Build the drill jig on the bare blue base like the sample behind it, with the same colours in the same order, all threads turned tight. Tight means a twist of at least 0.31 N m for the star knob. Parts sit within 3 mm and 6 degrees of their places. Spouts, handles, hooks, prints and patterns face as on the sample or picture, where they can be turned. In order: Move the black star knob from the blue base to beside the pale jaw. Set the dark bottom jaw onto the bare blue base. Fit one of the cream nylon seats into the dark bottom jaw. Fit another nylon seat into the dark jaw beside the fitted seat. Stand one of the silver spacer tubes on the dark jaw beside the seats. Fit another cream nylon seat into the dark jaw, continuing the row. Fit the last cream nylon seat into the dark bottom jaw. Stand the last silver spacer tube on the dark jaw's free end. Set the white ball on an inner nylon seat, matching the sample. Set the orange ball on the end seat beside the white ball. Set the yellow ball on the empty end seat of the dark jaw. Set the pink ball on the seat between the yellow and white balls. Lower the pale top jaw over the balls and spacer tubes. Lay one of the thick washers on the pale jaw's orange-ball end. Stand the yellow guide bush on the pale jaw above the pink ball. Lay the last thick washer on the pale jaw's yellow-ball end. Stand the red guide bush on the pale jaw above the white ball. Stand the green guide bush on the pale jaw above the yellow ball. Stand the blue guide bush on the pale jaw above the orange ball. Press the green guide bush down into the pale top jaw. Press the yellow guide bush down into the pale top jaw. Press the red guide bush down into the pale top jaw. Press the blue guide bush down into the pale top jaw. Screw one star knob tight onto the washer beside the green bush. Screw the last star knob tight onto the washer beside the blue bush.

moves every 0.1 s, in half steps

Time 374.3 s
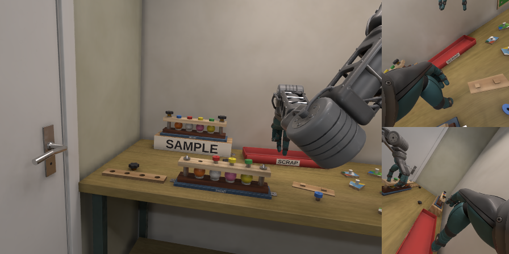C513 R649541538451587506414450511096t515488623i521606624m504606625r487607622e728540458 L587566473504600494482495402035t515478624i524429625m506428625r490460566e561525365

L593510449506530501500
L583516434506528501500
L572522425506526501500
L561526423504524502500
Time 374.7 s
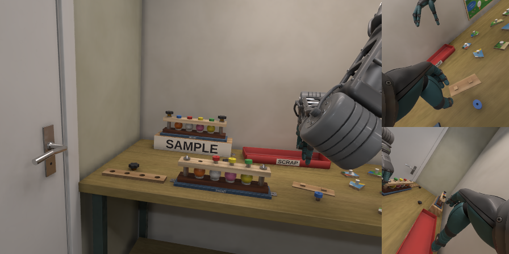C513 R649541538451587506414450511096t515488623i521606624m504606625r487607622e728540458 L603570460501600498464498407035t515478624i524429625m506428625r490460566e564522356

L549532427503522500500
L534538441503520500500
L521544461503516500500
L512542479503512500500
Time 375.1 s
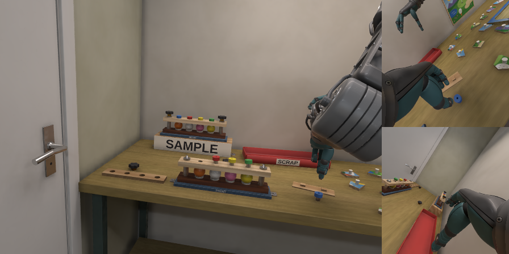C513 R648541537451587506414450511096t515488623i521606624m504606625r487607622e728540458 L609577450500600499453499412035t515478624i524429625m506428625r490460566e564515347

L504534492502508499500
L502522499500504500500
L498514501
hold
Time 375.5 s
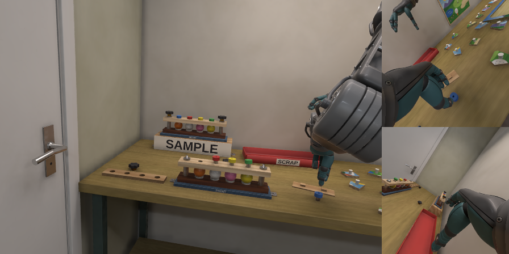C513 R649541538451587506414450511096t515488623i521606624m504606625r487607622e728540458 L610582450500600500450500413035t515478624i524429625m506428625r490460566e564516347

hold
L500500500
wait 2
L498518501
L497536502
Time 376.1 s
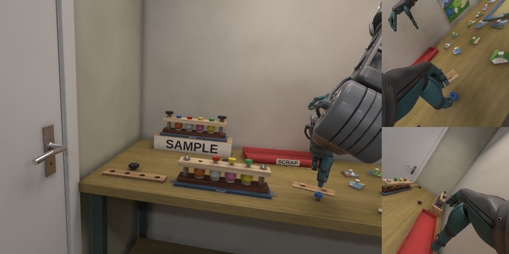C513 R648541538451587506414450511096t515488623i521606624m504606625r487607622e728540458 L610583450500600500450500413035t515478624i524429625m506428625r490460566e564516348

L500548503
L501548502t500496500i500505500m500505500
L500540500
L500530500t500496500i500506500m500505500
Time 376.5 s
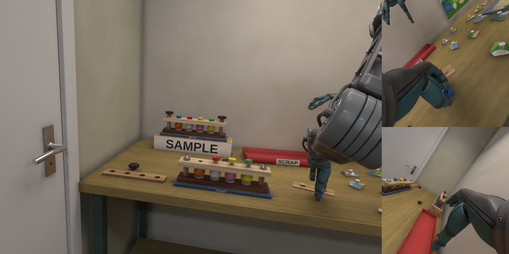C513 R649541538451587506414450511096t515488623i521606624m504606625r487607622e728540458 L609593450500600500450500413027t515475624i524433626m506432625r490460566e566519349

L500516500t500496500i500506500m500505500
Li500506500m500505500
Lt500497500i500506500m500505500
Lt500501500i500501500m500505500
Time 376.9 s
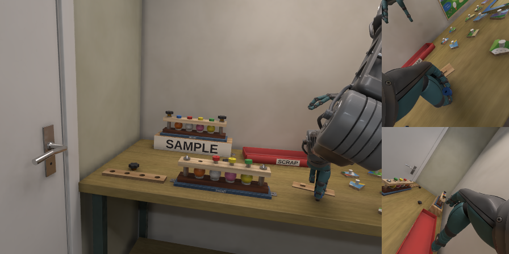C513 R648541538451587506414450511096t515488623i521606624m504606625r487607622e728540458 L610594450500600500450500413019t515473624i524439626m506438625r490460566e567520349

Lt500496499i499503499m500501499
L500502500t501486497i499506498m500504498r500499498
Lt502478493i498510496m500507496r500500497
Lt502480494r500500497
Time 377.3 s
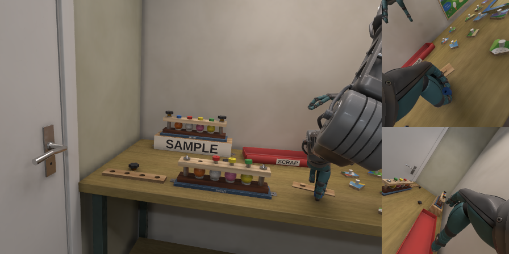C513 R648541538451587506414450511096t515488623i521606624m504606625r487607622e728540458 L610595450500600500450500413016t515470624i524440625m506438625r490460564e567520349

Lt502480494i498511497m500510496r500500497
Lr500500497
Lt502480493r500500497
L498490501t502479493i498511496m499510496r500499497
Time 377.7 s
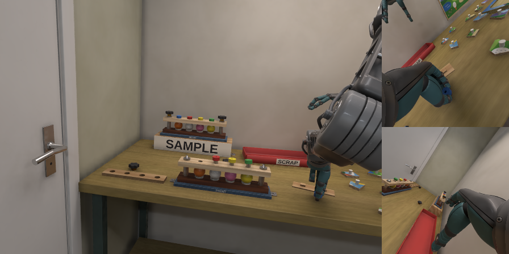C513 R648541538451587506414450511096t515488623i521606624m504606625r487607622e728540458 L610594450500600500450500413016t515470624i524440626m507438625r490460560e567520349

L498468501500498500500r500499497
L490442507502494499500t503478493m499511496
L478422518500490500500r500499498
L461416532500488500500
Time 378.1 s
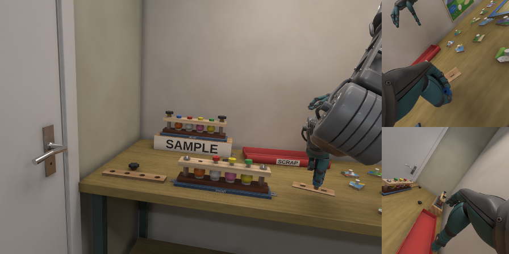C513 R649541537451587506414450511096t515488623i521606624m504606625r487607622e728540458 L607583452500600500454500411016t515470624i523440626m506439625r490458557e565517348

L445420546500486500500
L428434554500486500500
L416448557500486500500
L409460555500486500500
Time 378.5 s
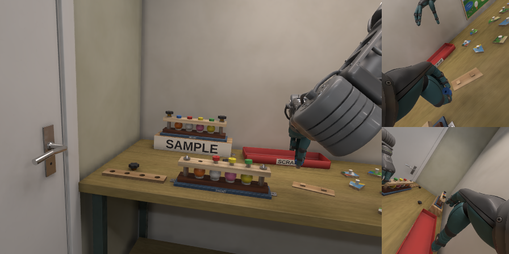C513 R648541538451587506414450511096t515488623i521606624m504606625r487607622e728540458 L592570463501600500463500407016t515470624i523440626m506439625r490458556e559516353

L405468553500486500500t503478492m500511495r500499499
L400474546500486503500
L395480542500484503500
L392486535501484502500e487496519
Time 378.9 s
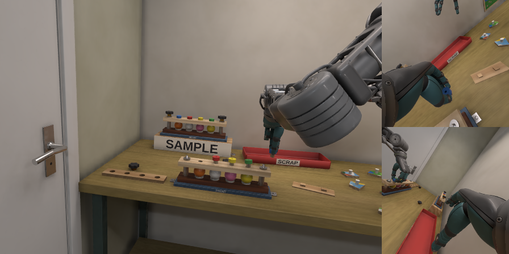C513 R648541538451587506414450511096t515488623i521606624m504606625r487607622e728540458 L572565471500600500473500404016t515470624i523440626m507438625r490457556e554514359

L390490528500484500500
L389492520500486500500
L386494512501486502500
L383496504501484502500
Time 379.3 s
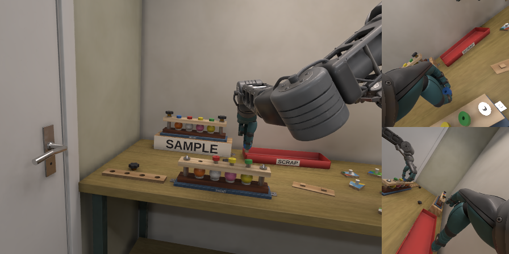C513 R648541538451587506414450511096t515488623i521606624m504606625r487607622e728540458 L553563475500600500481500402016t515470624i523440626m507438625r490457555e551512361

L386500498498484501500
L387502492498484501500
L388504484500486503500
L393508477501486502500
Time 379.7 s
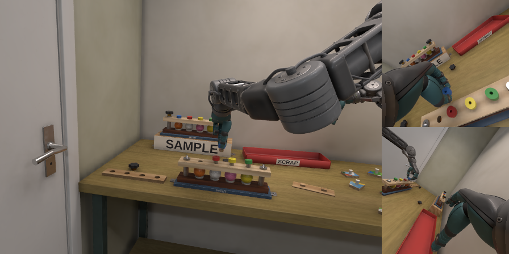C513 R649541538451587506414450511096t515488623i521606624m504606625r487607622e728540458 L527563473500600500493500400016t515470624i523440626m507438625r490457555e548510362

L404510475501488502500
L422516479500490500500
L441524483500492500500
L462528488500494500500
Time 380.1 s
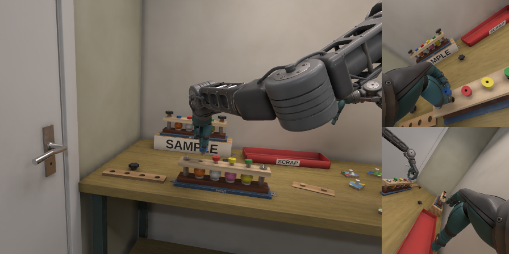C513 R648541538451587506414450511096t515488623i521606624m504606625r487607622e728540458 L513567469500600501500501400016t515470624i523440626m507438625r490457555e547509363

L483528493
L496520498
L503514500
hold
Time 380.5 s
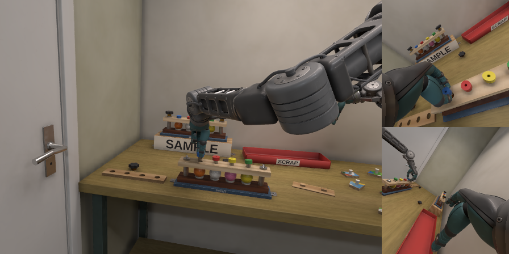C513 R649541538451587506414450511096t515488623i521606624m504606625r487607622e728540458 L511571468500600501500501400016t515470624i523440626m507438625r490457555e548510364

L500502500
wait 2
L500494500
L500490500
L502490499
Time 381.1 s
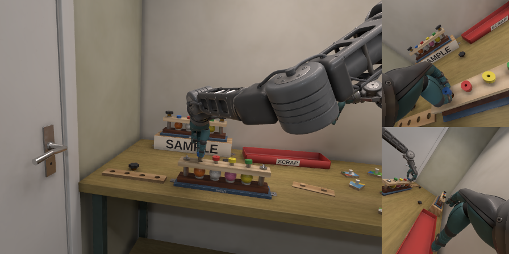C513 R649541538451587506414450511096t515488623i521606624m504606625r487607622e728540458 L511570468500600501500501400016t515470624i523440626m507438625r490457555e548510363

L503494498
hold
L499500498
hold
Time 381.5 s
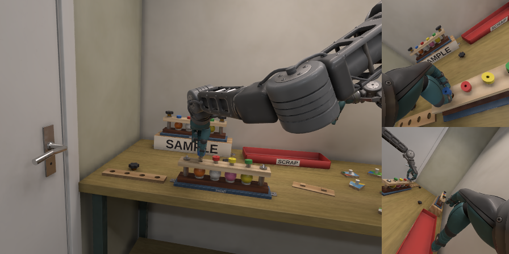C513 R649541538451587506414450511096t515488623i521606624m504606625r487607622e728540458 L512569468500600501500501400016t515470624i523440626m507438625r490457555e548510363

hold
hold
L500502500
L500504500
L500508500
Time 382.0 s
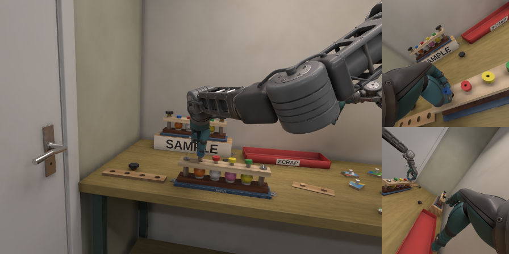C513 R649541538451587506414450511096t515488623i521606624m504606625r487607622e728540458 L512570468500600501500501400016t515470624i523440626m507438625r490457555e548510363

L500510500
L500510500
L500508500
L500508500
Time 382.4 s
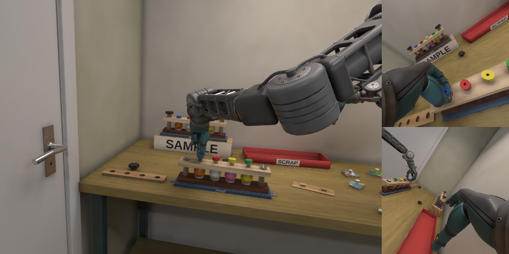C513 R648541538451587506414450511096t515488623i521606624m504606625r487607622e728540458 L512571468500600501500501400016t515470624i523440626m507439625r490457555e548510363

L500512500
L500514500
L502498499
hold
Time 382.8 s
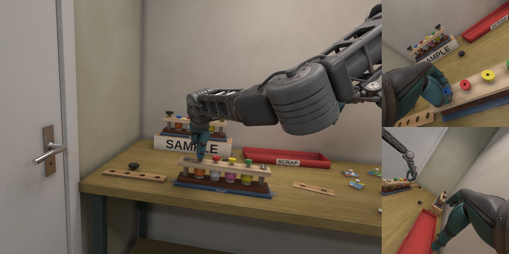C513 R648541538451587506414450511096t515488623i521606624m504606625r487607622e728540458 L512571468500600501500501400016t516471624i523441625m507439625r490457555e548511363

L500500500
hold
hold
hold
L500496500
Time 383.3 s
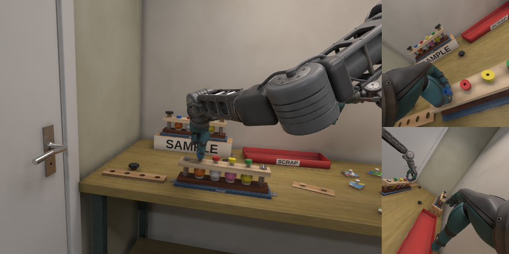C513 R648541538451587506414450511096t515488623i521606624m504606625r487607622e728540458 L512571468500600501500501400016t516471624i523441625m507439625r490457555e548511364

L500492500t501478493i499510497m499511495
L500488500
L500486500
hold
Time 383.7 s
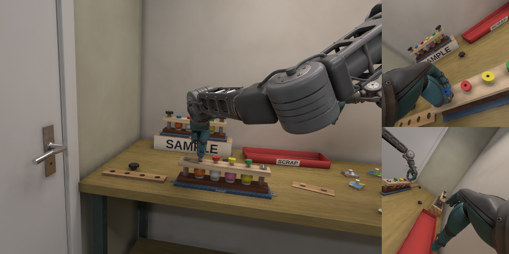C513 R648541538451587506414450511096t515488623i521606624m504606625r487607622e728540458 L512570468500600501500501400016t515470624i524441626m506439625r490457555e548510363

L500498500
hold
hold
hold
L499498498507498493500
